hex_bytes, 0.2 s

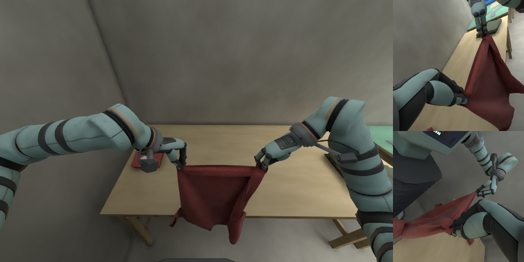R 200 321 242, -9 99 12, -99 -8 -15, 0, tips 10 37 104, 18 40 105, 3 42 106. L -47 317 239, 14 98 -11, -65 1 -76, 0, tips 14 -35 106, 19 -44 106, 4 -39 105. Base. Head 0 36. Camera 684, 0 62 79, 100 0 0

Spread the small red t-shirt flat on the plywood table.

6EC7C88DD80A7FA809FFF80080080080080080080080080071F72389F8287FD7D0FFF800800800800800800800800800800800800800800
